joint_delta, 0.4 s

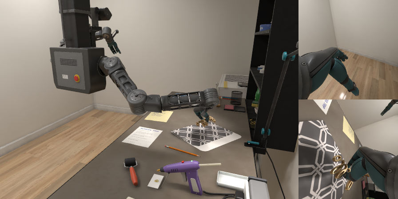R joints -48 47 78 70 106 -97 -133, 165 -773 68, 51 -23 -83, 41 91 0, 8, tips 15 30 124, 15 62 126, 7 45 63, -10 43 55. L joints 115 40 -85 110 -112 100 -53, 558 130 387, 42 -32 -85, -61 -80 0, 96, tips 15 12 123, 21 -106 124, 4 -106 125, -13 -107 122. Torso joints 367. Base. Camera -948 -1053 514, 83 48 -29, 50 -87 0

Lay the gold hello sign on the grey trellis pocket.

R516488474427481496415492t500506499i501494498m500500500r500500501 L500499500499500500500500 B500500500
